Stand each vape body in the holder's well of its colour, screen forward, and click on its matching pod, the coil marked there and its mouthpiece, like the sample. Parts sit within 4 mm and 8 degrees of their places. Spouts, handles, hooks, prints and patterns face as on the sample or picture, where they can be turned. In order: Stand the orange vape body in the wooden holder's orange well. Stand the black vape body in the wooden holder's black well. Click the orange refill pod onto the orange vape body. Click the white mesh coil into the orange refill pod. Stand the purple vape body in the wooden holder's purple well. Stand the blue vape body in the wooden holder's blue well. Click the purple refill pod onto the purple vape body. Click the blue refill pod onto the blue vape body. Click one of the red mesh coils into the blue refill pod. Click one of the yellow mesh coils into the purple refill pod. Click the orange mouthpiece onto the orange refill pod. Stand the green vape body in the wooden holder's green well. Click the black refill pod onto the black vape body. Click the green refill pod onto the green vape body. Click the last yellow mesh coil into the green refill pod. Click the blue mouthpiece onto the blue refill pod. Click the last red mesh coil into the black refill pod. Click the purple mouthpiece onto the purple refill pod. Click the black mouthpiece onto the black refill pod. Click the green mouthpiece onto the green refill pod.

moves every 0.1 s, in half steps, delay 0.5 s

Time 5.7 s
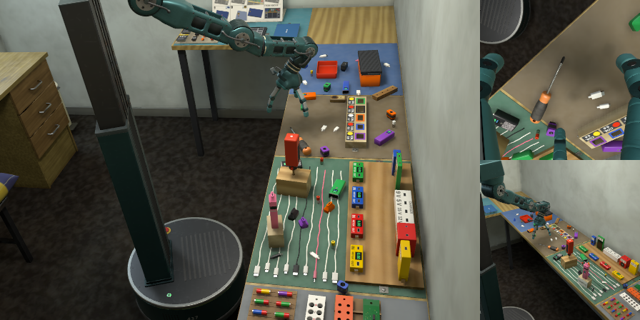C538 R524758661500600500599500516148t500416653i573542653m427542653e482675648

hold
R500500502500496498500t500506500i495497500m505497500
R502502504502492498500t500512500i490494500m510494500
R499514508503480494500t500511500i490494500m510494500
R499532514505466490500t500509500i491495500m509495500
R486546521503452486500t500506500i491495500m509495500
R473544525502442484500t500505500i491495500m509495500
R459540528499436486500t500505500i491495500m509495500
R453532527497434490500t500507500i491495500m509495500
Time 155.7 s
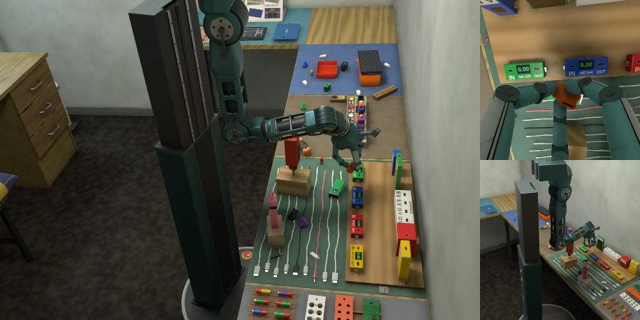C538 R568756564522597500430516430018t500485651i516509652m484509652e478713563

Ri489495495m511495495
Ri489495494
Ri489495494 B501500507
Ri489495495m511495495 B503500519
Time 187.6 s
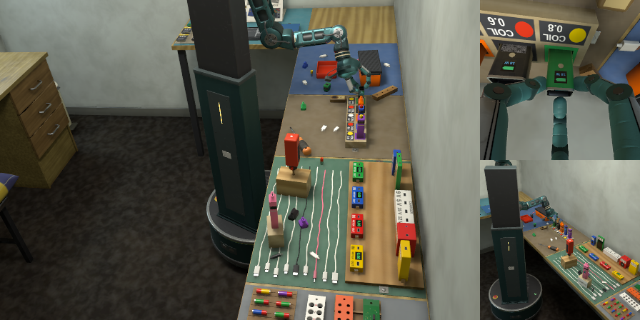C538 R600765693554584495549474583028t500473652i523513652m488507648e512710722

Rt500499500i501500500
Rt500499500m499501500
R500500500t500498500i501501500m498501500
Rt500498500i502501500m497502501
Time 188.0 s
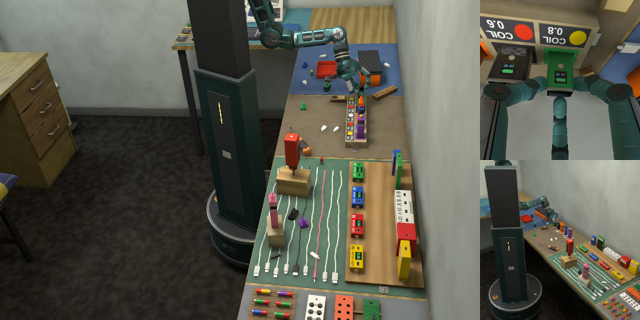C538 R600766693554584495549474583028t500473652i523513652m488507648e512710722

Rt500495500i504502500m493504502
Rt500497500i504502500m489506503
R500502500i502501500m489506503
Rm491505503
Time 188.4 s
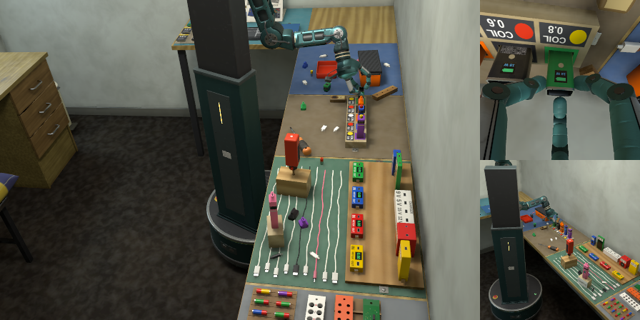C538 R600766693554584495549474583031t500472652i524514652m488507648e512710722

hold
Rm497502501
hold
hold
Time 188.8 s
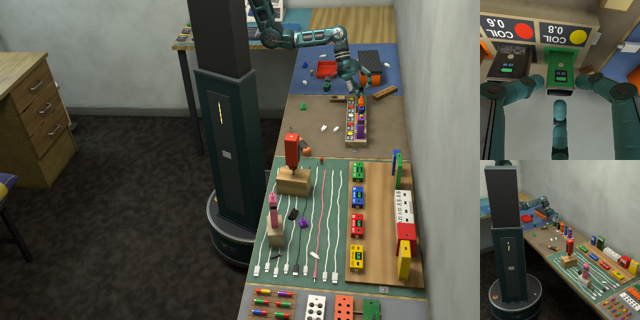C538 R600766693554584495549474583043t500468652i528516652m479512650e512710722

R497490500
R490478501t500499500
R478470505
R464472510
R439478518
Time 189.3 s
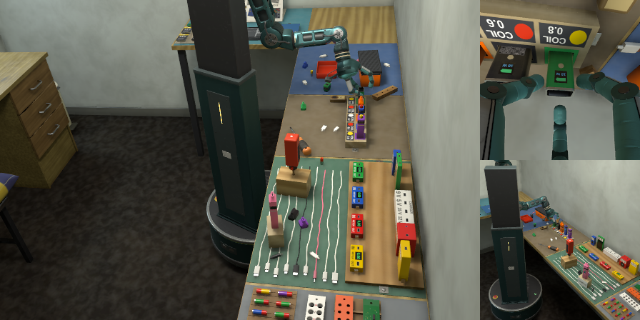C538 R600766693554584495549474583048t500468652i528516652m472516652e512710722

R416486525
R410490527
R419492525
R440496519
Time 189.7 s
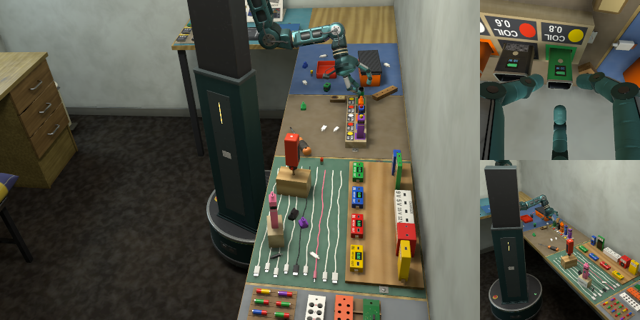C538 R597761694554584495549474583049t500467652i528516652m472516652e510711722

R464498513
R485500505
hold
hold
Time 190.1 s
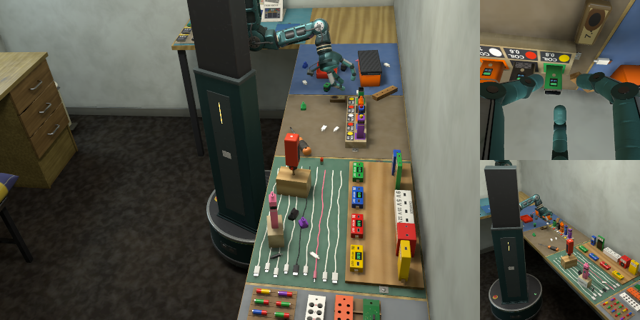C538 R580758699554584495549474583049t500467652i528516652m472516652e495713724

hold
B500500499
B498500492
B494500478
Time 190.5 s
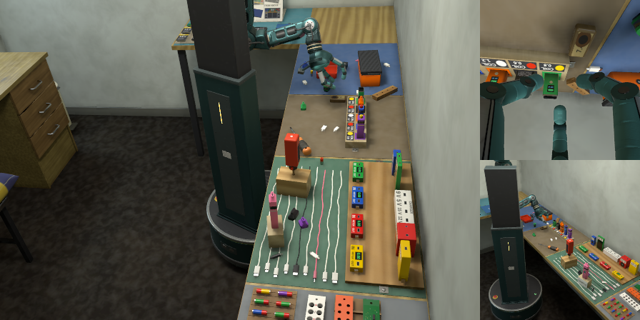C538 R573758701554584495549474583049t500467652i528516652m472516652e485712725

R499500498 B489500461
B485501447
R497500494 B482501436
B481501430
B481501429
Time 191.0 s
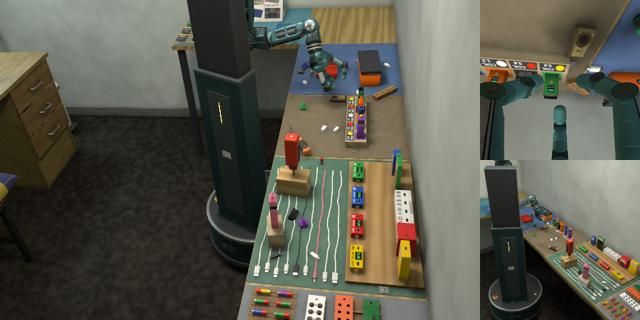C538 R573758699554584494550474583049t500467652i528516652m472516652e485712724

B481501430
B483501436
B485501446
B489501459
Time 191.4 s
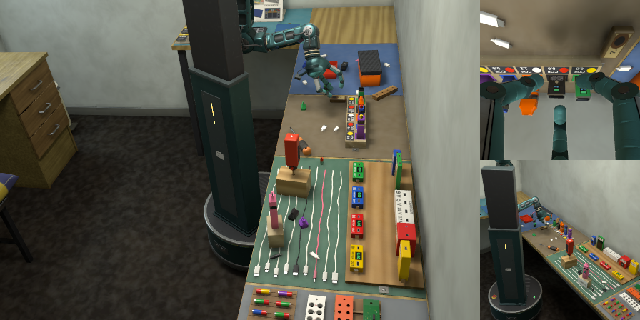C538 R567758682553584487561474575049t500467652i528516652m472516652e484712720

B493500475
R503500504 B499500488
B506500488
R503500503 B515500473
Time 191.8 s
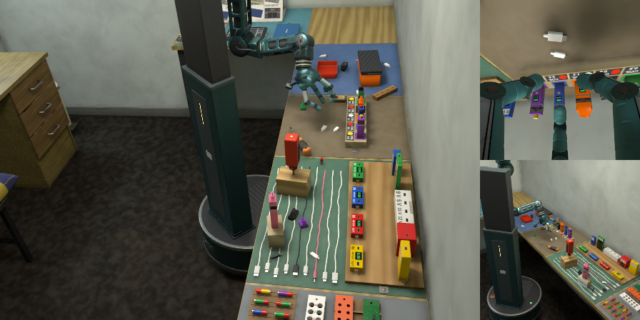C538 R555758660549584477574474561049t500467652i528516652m472516652e481712713

B524499454
B532498440
B537498431
R503502499 B539498428
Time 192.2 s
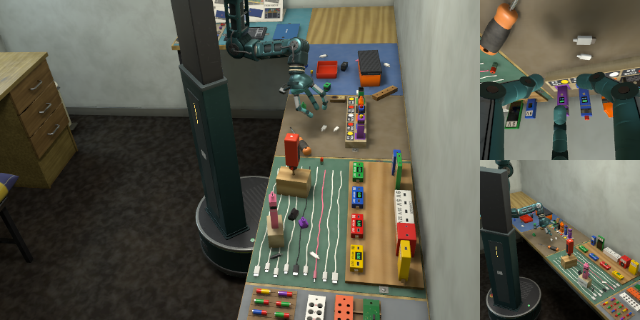C538 R548758651547584473579473555049t500467652i528516652m472516652e479712711

R501500498 B539497426
B537497430
B532498440
B525499455
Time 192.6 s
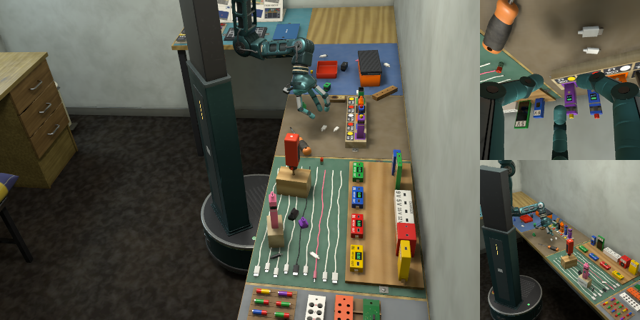C538 R550758646544584468585474546049t500467652i528516652m472516652e488712713

R498500500 B516499470
B507499486
R496498502
R496498502
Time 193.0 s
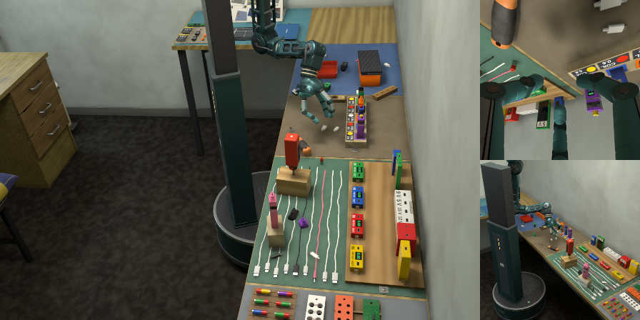C538 R553758637536584459592474528049t500467652i528516652m472516652e506712714

hold
hold
hold
hold
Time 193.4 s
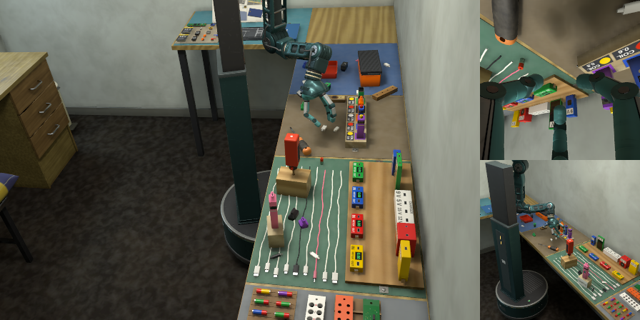C538 R554758631532584456595474519049t500467652i528516652m472516652e514712714

hold
hold
R502502510502502498500 B500500500
R510506522504506496500
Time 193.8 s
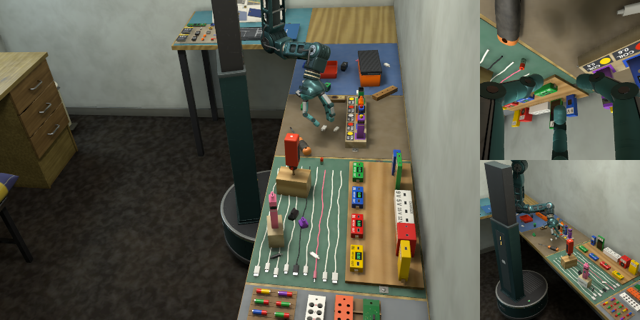C538 R554758632532584456595474519049t500467652i528516652m472516652e514712714

R519512544508510492500
R527516562512514488500
R533520583516520486500
R536524595518522484500
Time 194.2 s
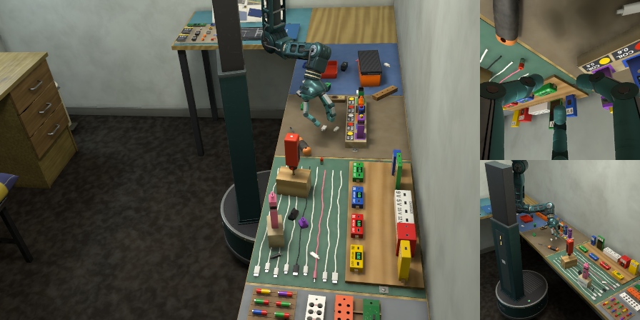C538 R554758632532584456595474519049t500467652i528516652m472516652e514712714

R538526601518524482500
R540526601520524482500
R542524603522524484500
R540522603522522486500
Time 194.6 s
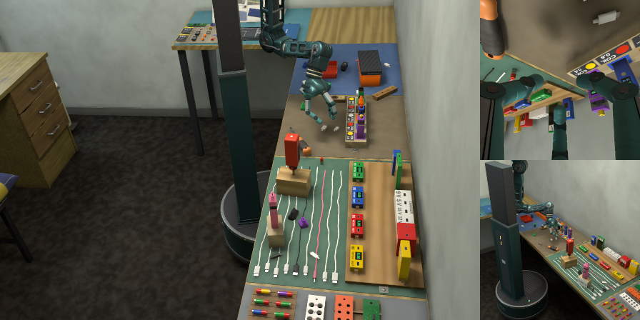C538 R558760640534585459594468511049t500467652i528516652m472516652e511712716

R536518605522522488500
R534516607522522490500
R534512609522522492500
R534508611522522494500
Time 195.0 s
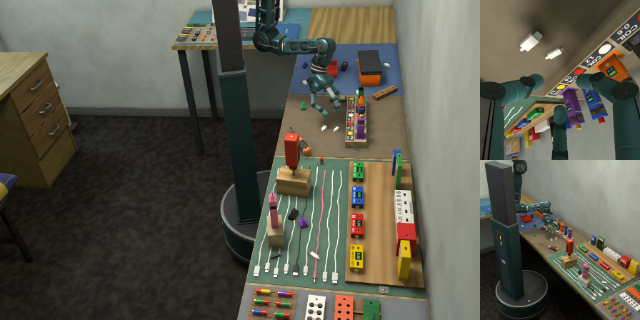C538 R567766663537586464589456487049t500467652i528516652m472516652e504711716

R530504609522520498500
R528502608522520502500
R528498610520520504500
R526494612520518508500
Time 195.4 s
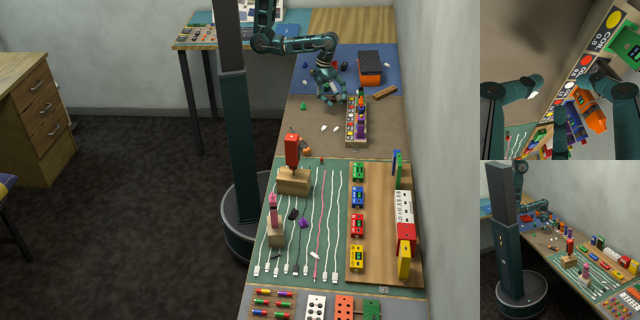C538 R574770685538588470582453466049t500467652i528516652m472516652e503711711

R524492612520518510500
R522492612518518512500
R522492612518518512500
R522490612518516512500
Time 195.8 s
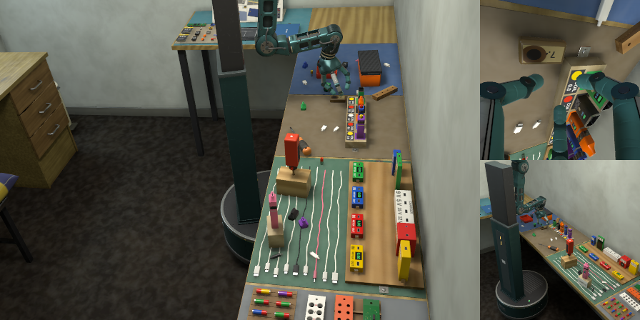C538 R579770705534591476576458450049t500467652i528516652m472516652e507712708

R522492612518518514500
R524492612518518514500
R528494612516518514500
R530496609514518514500
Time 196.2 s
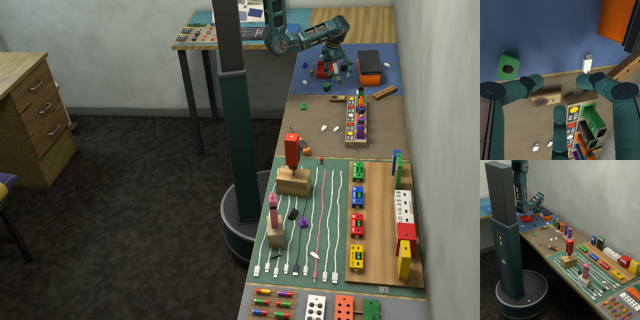C538 R583769729525595482571470436049t500467652i528516652m472516652e518713708

R530500597514516514500
R529504578512514512500
R523508552508510508500
R514510530
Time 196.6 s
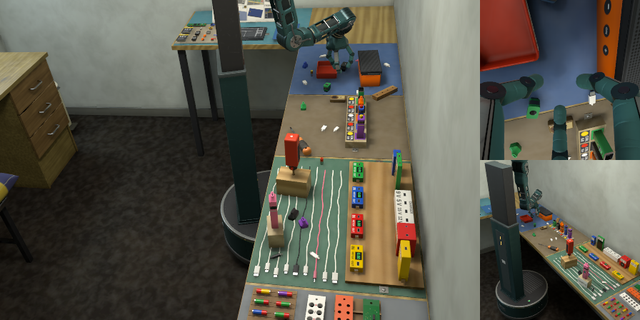C538 R587768752513599491564484425049t500467652i528516652m472516652e531711715

R506508512504502502500
hold
hold
R502514498500502498500t500502500i498499500m502499500
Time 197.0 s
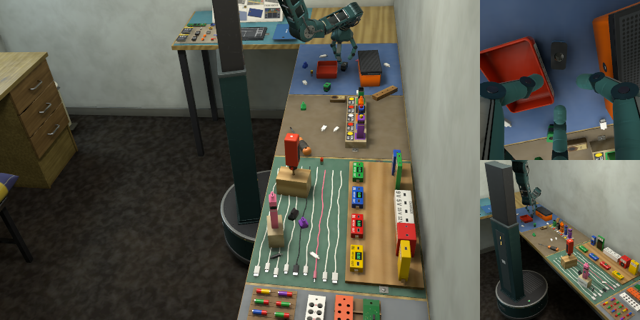C538 R592768772502600498556497417049t500467652i528516652m472516652e544707724

R502530498t500504500i496497500m504498500
R500538498t500504500
R500538498t500504500i496498500m504498500
R502534498t500502499i497498499m502499499
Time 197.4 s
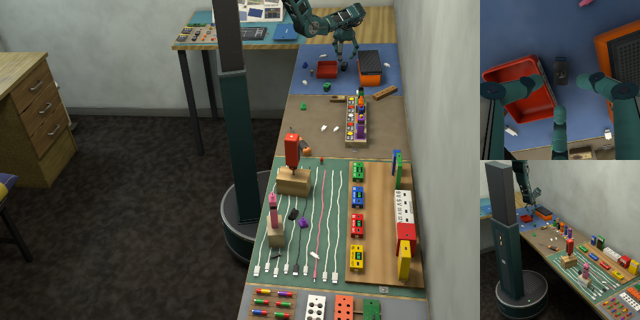C538 R594770776500600500554500416049t500467652i528516652m472516652e548705727

R502526500t500507498i491495497m509495497
R500516500t500501500i498499500m501499500
R500508500t500504499i494496498m506496498
R498504500t500498502i503502502m497502502
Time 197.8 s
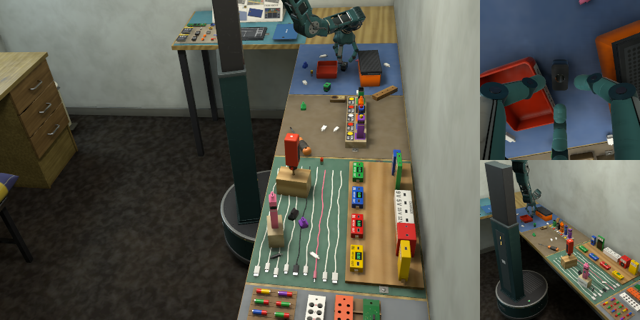C538 R594776776500600500553500415041t500471652i525514652m475514652e548705727

Rt500499501
R500500500t500498501i504503501
hold
Rt500503500i497498500m503499500
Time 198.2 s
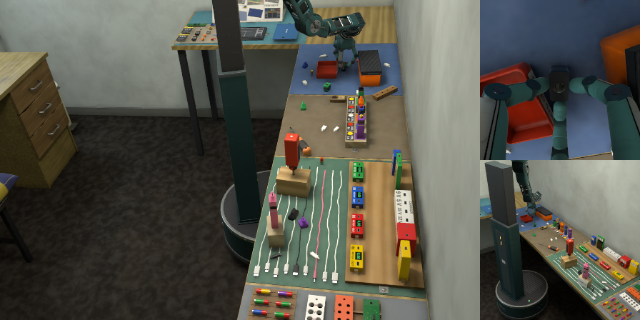C538 R594780776500600500553500415029t500476651i519511651m481511651e549704728

Rt500505500m505497500
Rt500505500i496498500
Rt500505500i496497500m505497500
Rt500502499i496498498m503498498
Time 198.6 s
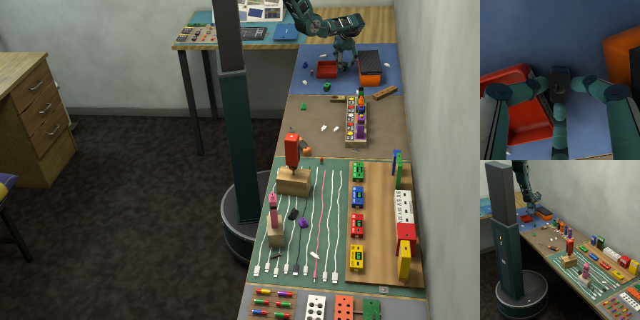C538 R594781776500600500553500415034t500474652i522512652m478512653e549704728

Rt500508497i489494495m509495495
Rt500513493i482490490m515491490
Rt500510495i487492493m511494494
Rm509495496
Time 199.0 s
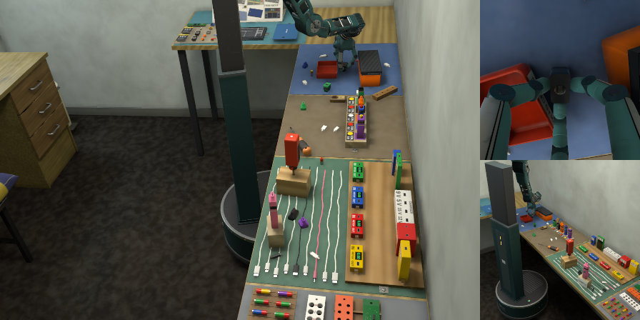C538 R594781776500600500553500415027t500478653i519511653m482510653e550704728

hold
hold
R500490500
R498476498500498498500
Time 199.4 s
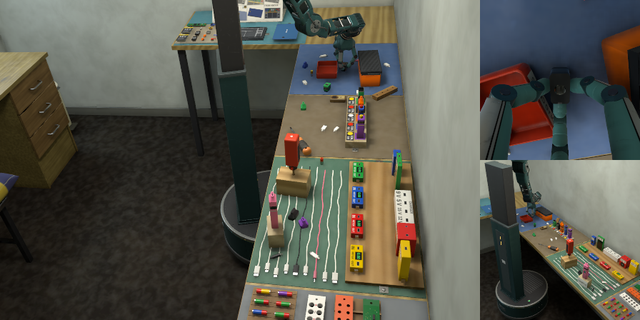C538 R594781776500600500553500415022t500480652i518510652m486508651e550704728

R496458488502488492500
R492446474502476486500
R487446458502460478500t500510496i487492493m510494495
R485456446500446470500t500512495i485490492m512493494
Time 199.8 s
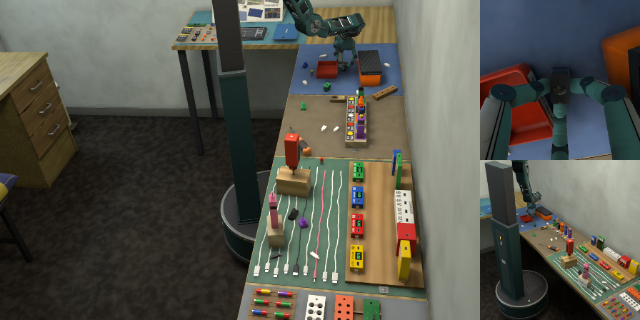C538 R594781776500600500553500415022t500480652i518510652m485508651e549704728

R485472440497440468500t500513494i483489490m513492493
R489486440495440468500t500514493i482489489m514492492
R493498440492438470500
R497508438488438470500i482489490
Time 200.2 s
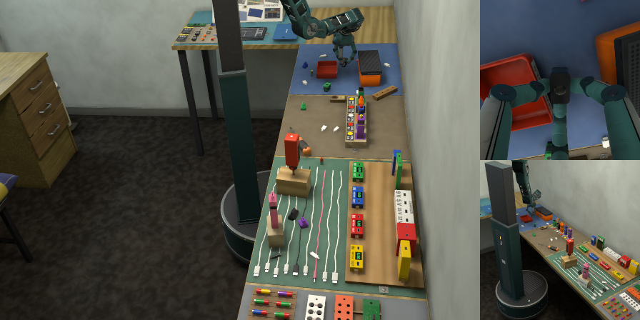C538 R593771772508600502562497422022t500480652i518510652m485508651e542708723

R499514438484438472500
R499514438482438474500t500512495i485490492m511494495
R501510436478438476500t500513494i483489490m513493493
R501506436476440480500t500514494i482488490
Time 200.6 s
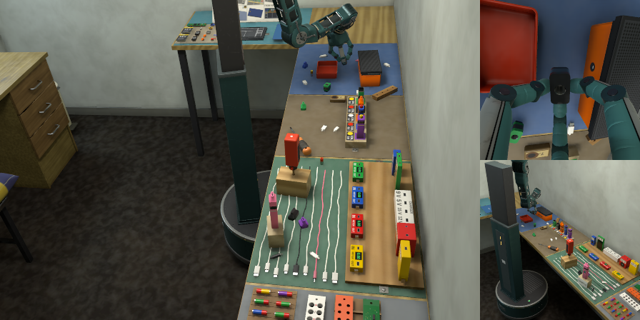C538 R591766762526596507584481450022t500480652i518510652m486508651e534711717

R501498436472440482500i482488490m514492493
R501492436470440486500i483488490
R501484436468438489500i483488490m513492493
R501480438466438491500i483488490
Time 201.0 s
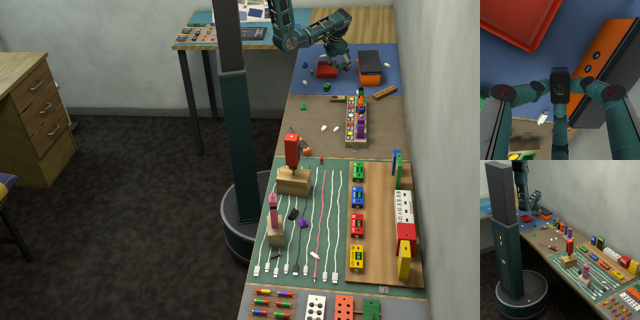C538 R591768749541590514591460493022t500480652i518510652m486508651e524712711

R501474438466440495500i483488490
R503470438466440501500t500514493i483488490
R505468438468440505500i483488490
R505466440468438505500i483488490
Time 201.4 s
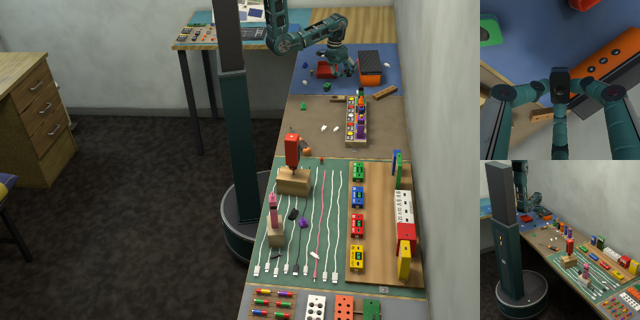C538 R592768733546587517575452545021t500480652i518510652m486508651e517713708

R505466440470438508500i483488490
R505468440470438512500i483488490
R505472438472438512500i483488490
R505474438476436512500i483488489
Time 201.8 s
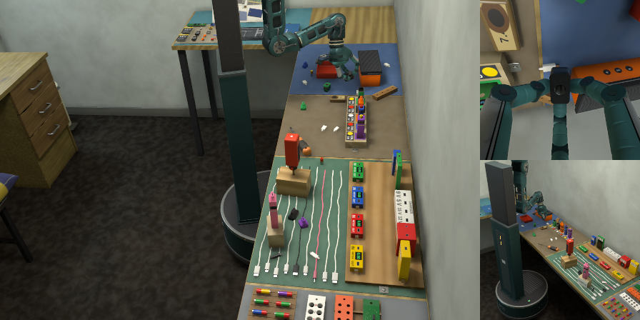C538 R592763722541590516550464579021t500480652i518510652m486508651e514713707

R505478438478436514500i483487489
R507482438480436516500i483487489
R509488436482434516500i483487490
R511494436484436516500i483487490
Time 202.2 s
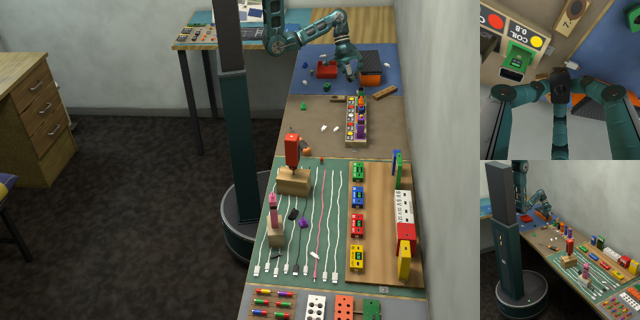C538 R593756709529595512511485598021t500480652i518510652m486508651e514713708

R511500442488442516500i483487490
R509504452490452514500i483487489
R505510466494466510500i483487489
R502512480496480506500i483487489
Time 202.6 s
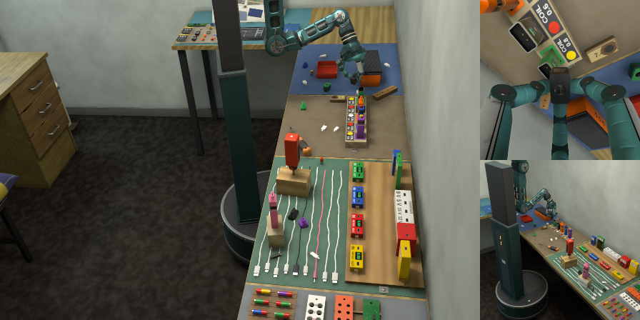C538 R593751696515599507467499594021t500480652i517510651m486508651e515713708

R500508492498490502500t500510496i489490494m507496497
Ri488490494
R500500500i488490494
Ri488490493
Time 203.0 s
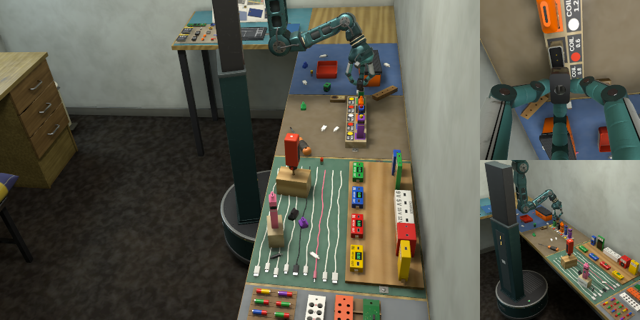C538 R595751683502600501431501573021t500480652i517510652m486508651e520713708

R500502500i488490492
R500510500498502502500i488490492
R498520500i488490493
R500528500498502502500i488490493
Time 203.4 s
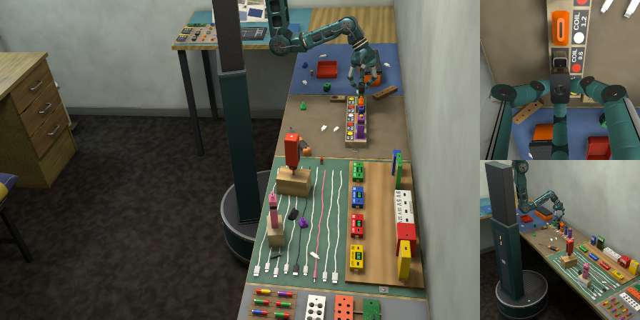C538 R596753681500600500424500565022t500480652i518510652m485508651e521713708

R498532500i488490493
R500530500i488490493
R500524500i488490493
R500520500i488490494
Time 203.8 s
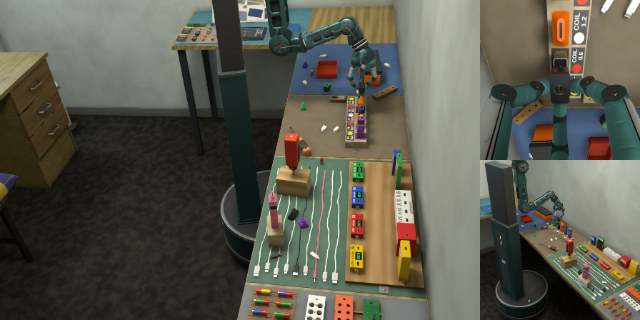C538 R596754681499600499425500566022t500480652i518510651m485508652e521713708

R500520500t501511495i488489494m507496497
R500514500i488489493
Ri487489492m508495496
Rt501512494i486487491m510494495
